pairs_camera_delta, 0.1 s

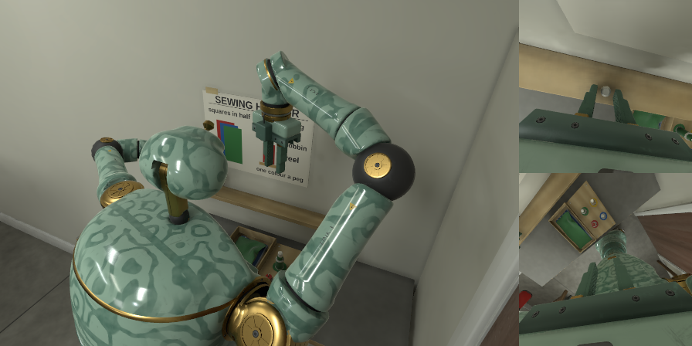R 35 -21 774, 0 85 53, 63 42 -65, 30. L -195 56 1331, 13 63 76, 90 24 -35, 30. Base. Camera 1749, 1 -85 -53

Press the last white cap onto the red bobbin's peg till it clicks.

R: position x=+0 y=+0 z=+0 | L: position x=+1 y=+2 z=+2 rotation rx=+0.1 ry=+0.0 rz=+0.0 | base forward=+0 left=+0 turn_left=+0.0
